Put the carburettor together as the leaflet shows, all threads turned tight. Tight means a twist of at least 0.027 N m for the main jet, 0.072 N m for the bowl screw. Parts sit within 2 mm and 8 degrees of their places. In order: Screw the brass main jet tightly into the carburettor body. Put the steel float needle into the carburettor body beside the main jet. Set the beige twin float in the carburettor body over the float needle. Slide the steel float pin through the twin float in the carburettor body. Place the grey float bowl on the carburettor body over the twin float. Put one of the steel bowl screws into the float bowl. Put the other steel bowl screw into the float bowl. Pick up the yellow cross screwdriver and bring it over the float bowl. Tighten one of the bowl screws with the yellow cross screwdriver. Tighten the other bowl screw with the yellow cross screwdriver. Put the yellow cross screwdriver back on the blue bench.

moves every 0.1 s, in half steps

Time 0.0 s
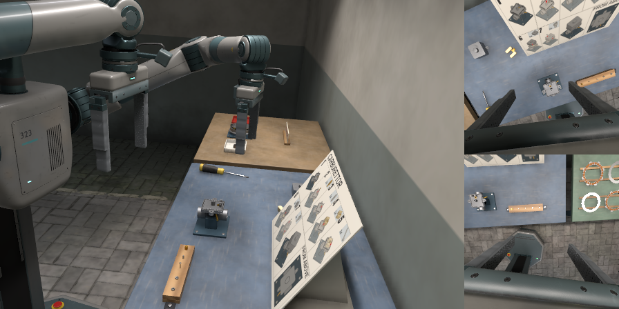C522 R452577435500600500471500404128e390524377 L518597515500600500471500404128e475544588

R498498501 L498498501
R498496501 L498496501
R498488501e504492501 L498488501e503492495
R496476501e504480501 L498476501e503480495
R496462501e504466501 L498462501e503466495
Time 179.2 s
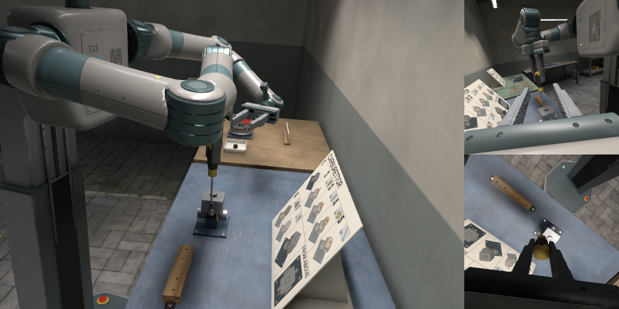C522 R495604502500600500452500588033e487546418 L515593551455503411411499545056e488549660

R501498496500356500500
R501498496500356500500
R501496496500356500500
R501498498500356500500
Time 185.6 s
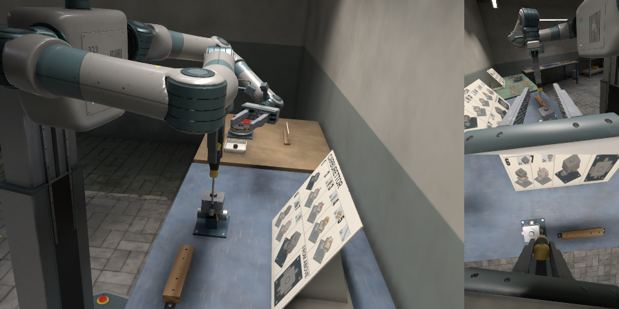C522 R496604503500600500476500403033e487541418 L515593551455503411411499545056e488550661

R496498501498356501500
R496496501500356500500
R496496501500356500500
R494498502500356500500
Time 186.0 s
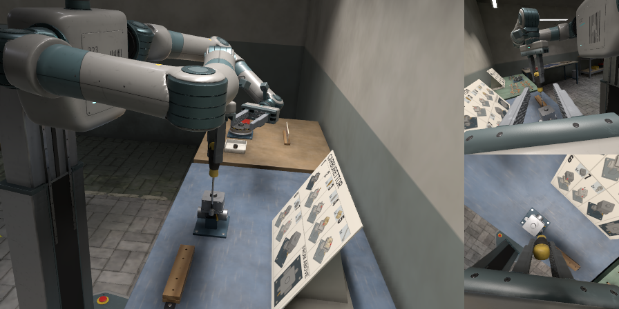C522 R496604503500600500553500415033e487540418 L515593551455503411411499545056e488550661

R494500502500356500500
R494502502500364500500
R496506501500402500500
R496510499499444498500
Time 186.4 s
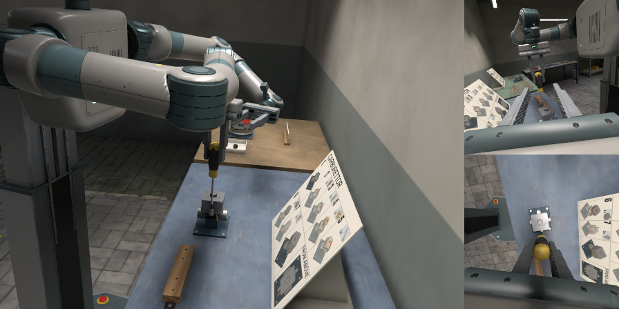C522 R496605503500600500594500466033e488540419 L515593551455503411411499545056e488550661

R496510499
hold
hold
hold
hold
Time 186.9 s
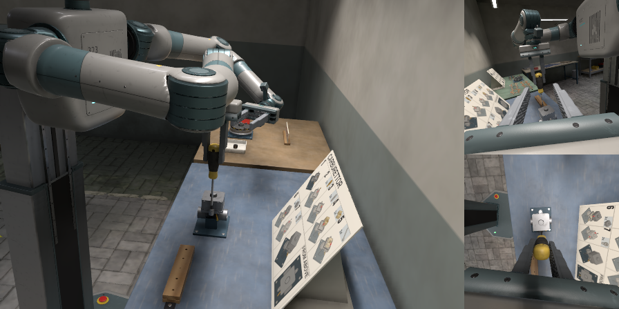C522 R495605503500600500596500472033e488541419 L515593551455503411411499545056e488550661

R499502498500546500500
R501502498500592500500
R501502496500630500500
R501502496502644499500
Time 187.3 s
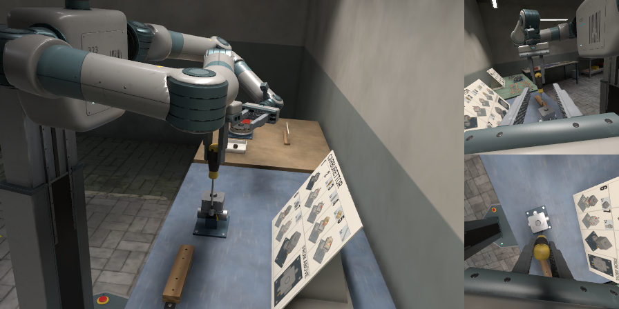C522 R496605503500600500579500439033e488541419 L515593551455503411411499545056e488550661

R498502494502650499500
R498502494500652500500
R498502494500652500500
R498502494500652500500
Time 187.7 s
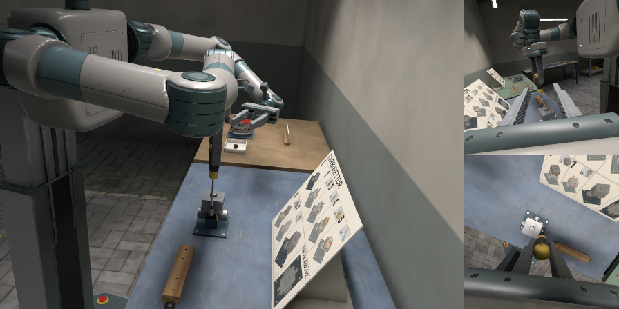C522 R496605503500600500520500402033e487543418 L515593551455503411411499545056e488550661

R496502495500654500500
R496502493500654500500
R494502493500654500500
R494502493500652500500
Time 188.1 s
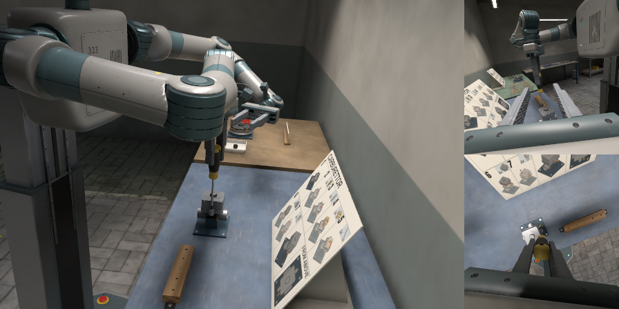C522 R496605502500600500432500426033e487544418 L515593551455503411411499545056e488550661

R494502495500652500500
R493502496500652500500e499504498
R493502496500648500500
R493502498500644500500
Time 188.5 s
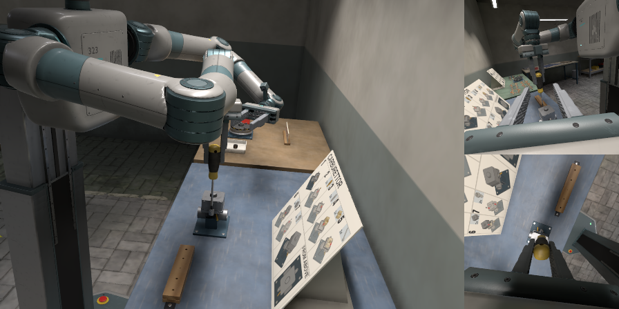C522 R495605502500600500400500500033e487545418 L515593551455503411411499545056e488550661

R493502498500640500500
R494502500500634500500
R494502500500616500500
R496502499500598500500
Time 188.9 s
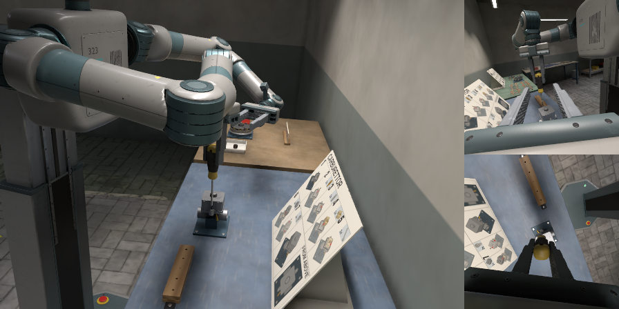C522 R495605502500600500420500560033e487546418 L515593551455503411411499545056e488550661

R496502499500584500500
R496502499500574500500
R496502499500552500500
hold
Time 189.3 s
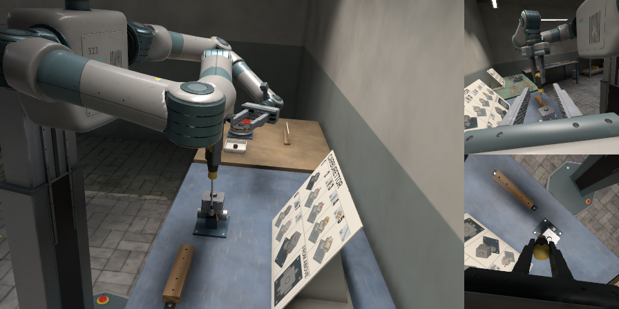C522 R495605503501600500456500590033e487547418 L515593551455503411411499545056e488550661

hold
R497502497501508502500
hold
hold
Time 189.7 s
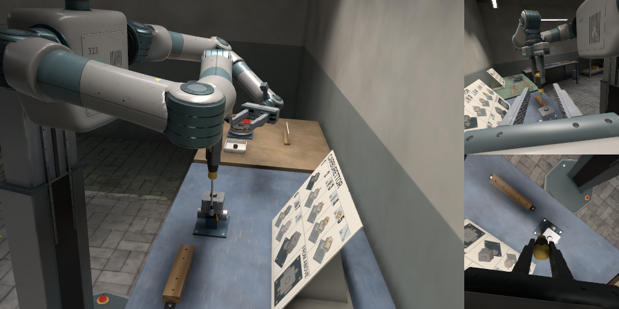C522 R495605503500600500461500592033e487548418 L515593551455503411411499545056e488550661

R497488497500496500500
R495474497500484500500
R496462499498450501500
R496460499498416501500
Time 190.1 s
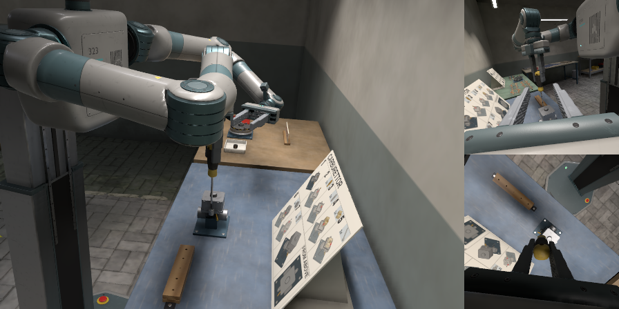C522 R494604502500600500456500590033e487546418 L515593551455503411411499545056e488550661

R498460499500386500500
R498458499500370500500
R498456499500360500500e502452499
R498458501500356500500e501440502
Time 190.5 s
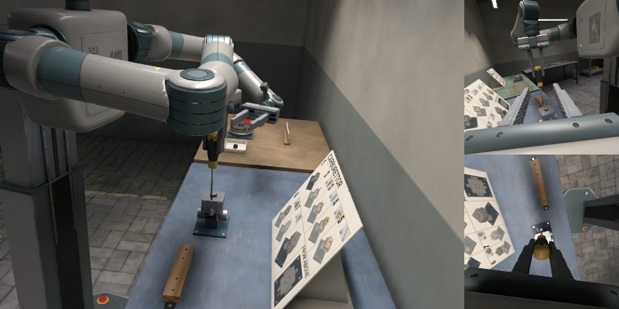C522 R494596502500600500408500539033e488540419 L515593551455503411411499545056e488550661

R500464508500354500500e504452507
R503472518500354500500e507474517
R506482527500354500500e513494530
R508490535500352500500e514500540
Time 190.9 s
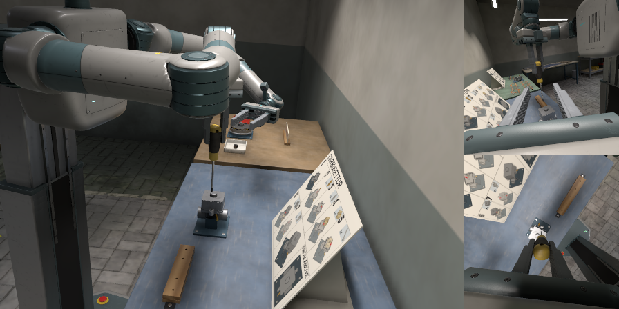C522 R495592504500600500405500470033e488534421 L515592551455503411411499545056e488549660

R510492541500352500500
R511492543500352500500
R510490541501354502500
R508492541501354502500
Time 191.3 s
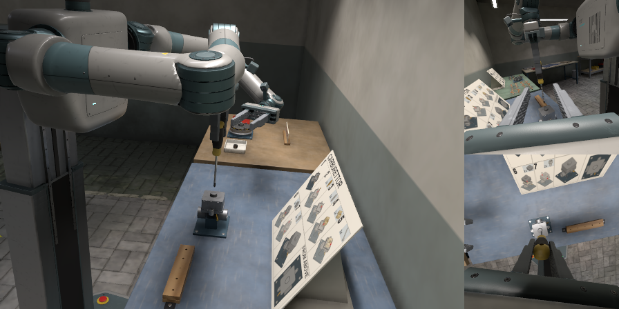C522 R497591512499600500466500406033e491535428 L515593551455503411411499545056e488550661

R508494541501354502500e514496546
R510494541500352500500e512470547
R510494541500354500500e511470543
R509494539500358500500e510480547
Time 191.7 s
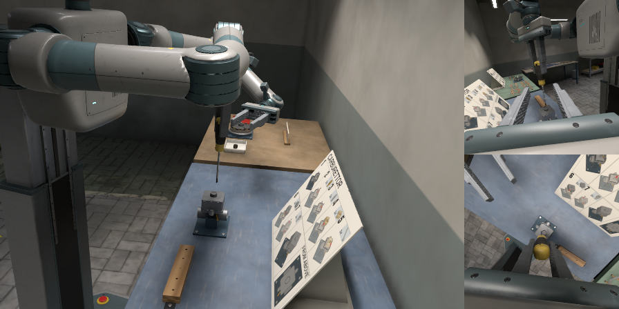C522 R499590518498600499545500411033e493532435 L515593551455503411411499545056e488550661

R508492533500378500500
R505494526500404500500
R503494516500438500500
hold
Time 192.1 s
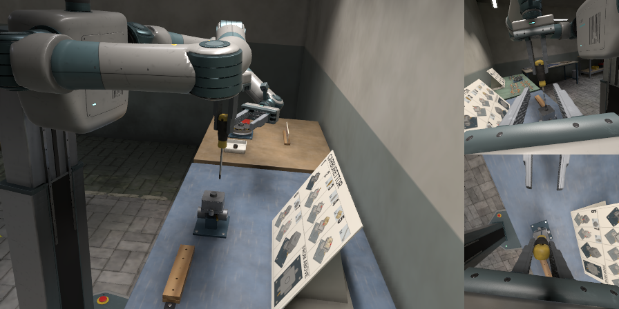C522 R501589523499600498587500450033e494531440 L515593551455503411411499545056e487551661

hold
hold
hold
hold
L483500472498500501500e513498488
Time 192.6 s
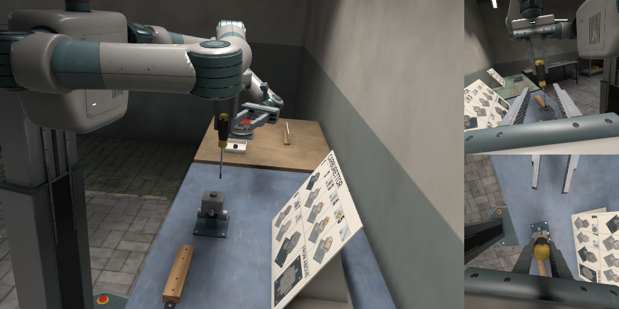C522 R501589524499600498589500455033e494531441 L515593551455503411411499545056e487551661

L470502440496500501500
L452504408494500502500
L442506390494500502500
L442504390
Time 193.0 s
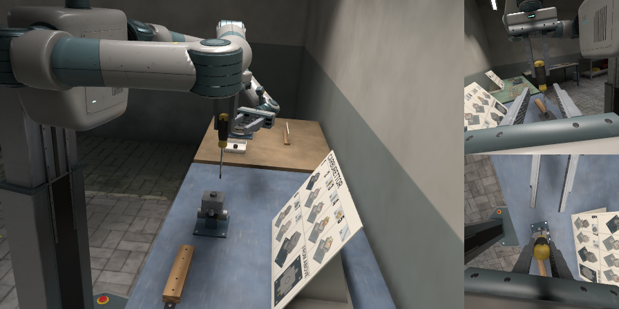C522 R501589524499600498589500455033e494530441 L509593539455500411411500545056e491553657

L448500401
L454498416
L461498430
L473498452
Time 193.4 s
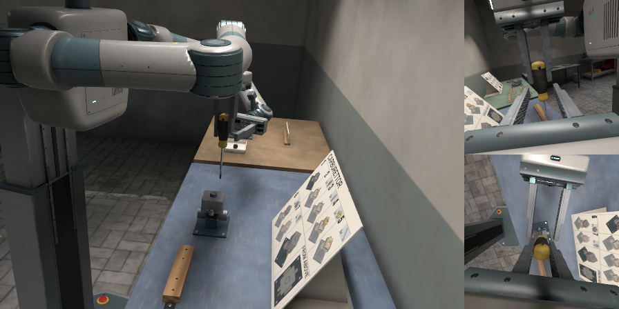C522 R501589524499600498589500455033e494530441 L502594525455499411411500545056e496557652

hold
hold
L495498497500500500460
L496498499498500501460
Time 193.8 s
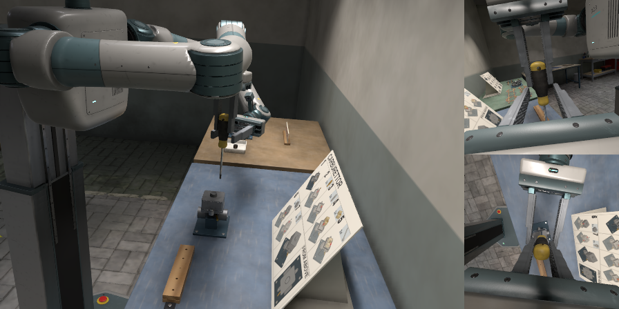C522 R501589524499600498589500455033e494530441 L500594522455500411411500545049e497558651

L498498499500500500460
L498498499500500500490
L498498499500500500490
L498498499500500500490
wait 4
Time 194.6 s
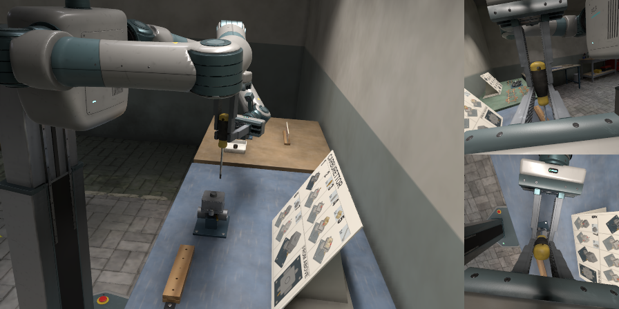C522 R501589524499600498589500455033e494530441 L500594522455499411411500545031e497558651

R498498499500500500523
hold
hold
hold
R498482499
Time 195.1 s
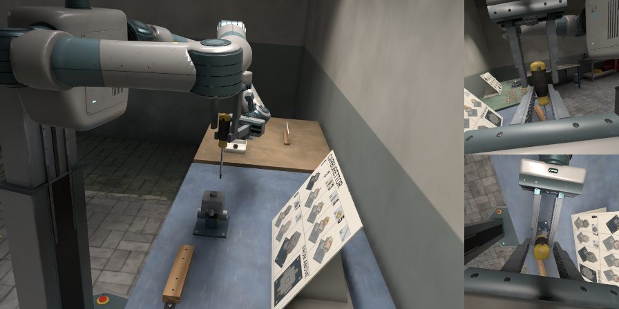C522 R501589524499600498589501455056e494530441 L500594522455499411411500545031e497558651

R498456499
R495426497
R494402495
R485402477e487420483 L501500512
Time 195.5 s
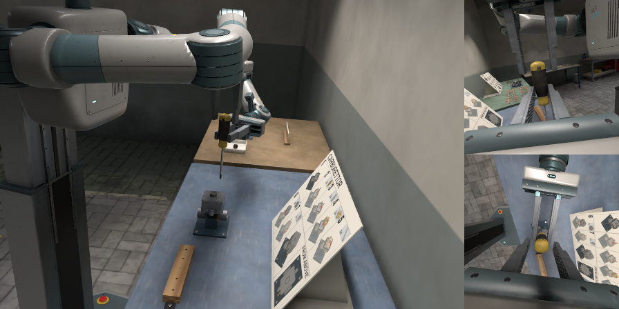C522 R501580524499600498589500455056e494525441 L500594522455499411411500545031e497558651

R470420446e476418449 L510502535501502498500
R453444412e468440413 L515514564510510493500
R441462386e461466389 L510532591521522487500
R435474371e455486376 L497556609535536477500e503452510
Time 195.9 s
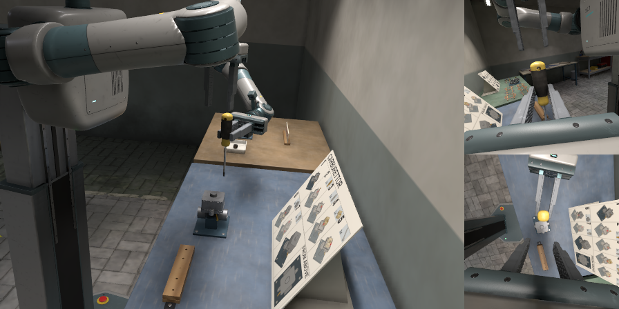C522 R495569513499600498589500455056e489514430 L502596530452504413413501548031e495555654

R431480366e447494372 L480576623547548467500e511448501
R437484377 L473592633552558457500e515448495
R445486397 L471600640556564450500
R459490426 L474602645552566443500
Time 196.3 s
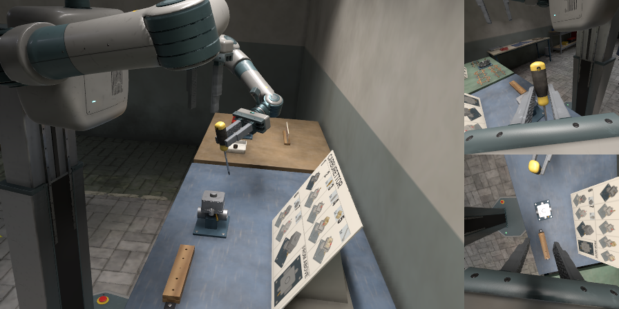C522 R487567495499600499589500455056e481512410 L500607547436531430427502568031e496547654

R475494457 L477602647548566438500
L481600647543566433500
L487596646536566431500
L490594643529566429500
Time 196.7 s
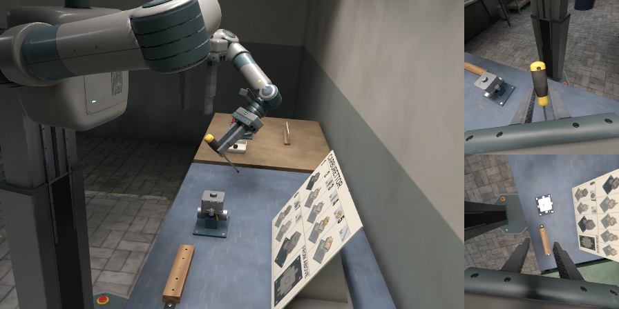C522 R483566488499600498589500455056e478513406 L496626574436571471460501592031e494542656

L493592640522566427500
L494590635515566425500
L497588630508566422500
L499582617501562427500
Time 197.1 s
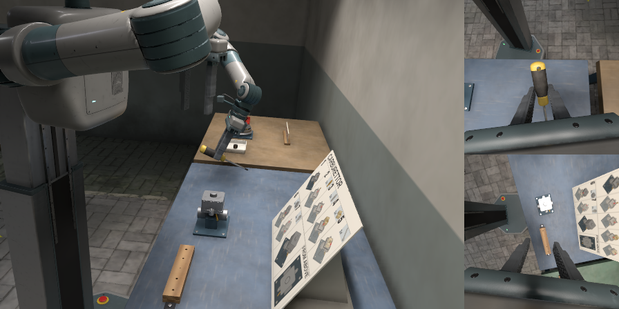C522 R483566488499600498589501455056e478513406 L495641596465594498496501600031e482541666

L499580602497556434500
L499574575495542449500
L498570544497526468500
L499554519
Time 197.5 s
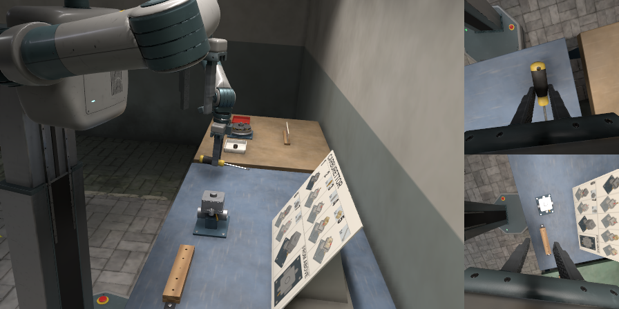C522 R483566488499600498589500455056e478513406 L495653609493600501520500598031e466542674

L500534506500506494500
hold
hold
hold
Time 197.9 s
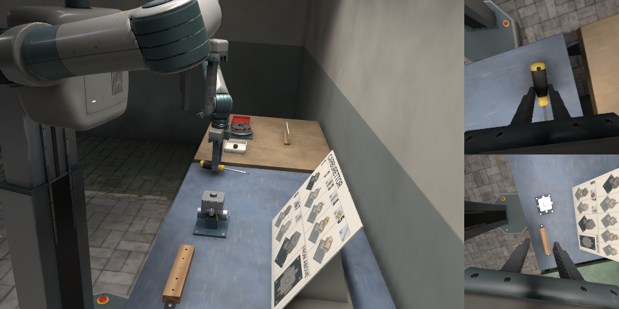C522 R483566488498600498589501455056e478513406 L495659611498600501524500597031e467543674

hold
hold
hold
hold
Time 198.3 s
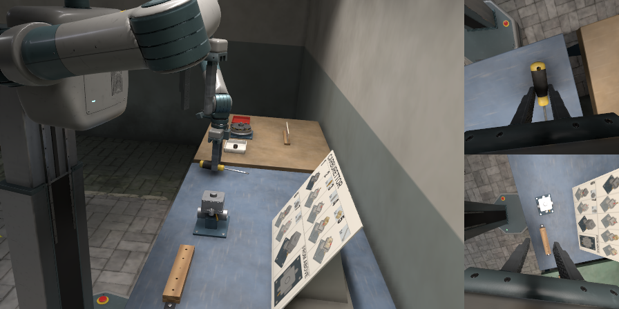C522 R483566488499600498589500455056e478513406 L495659611498600501524500597031e467543674

L499496498
hold
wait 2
L498512501499500498500
L498524501497500497500
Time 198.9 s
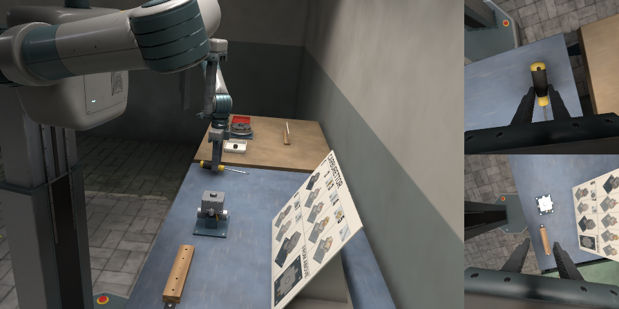C522 R483566488499600498589500455056e478513406 L495660611498600501524500597031e467543673

L498524501
L498514499499500496500
hold
L497498497499500498500
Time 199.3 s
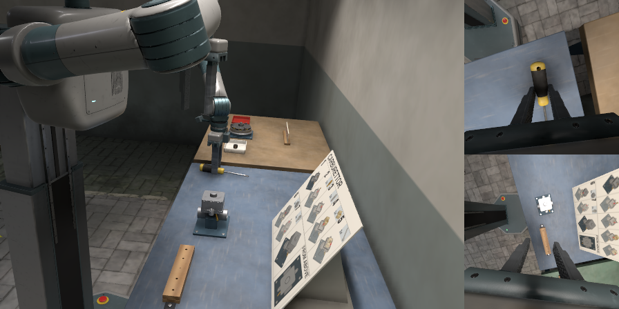C522 R483566488499600498589500455056e478513406 L495662611499600500524500597031e468544673

hold
hold
L498498501500500500519
hold
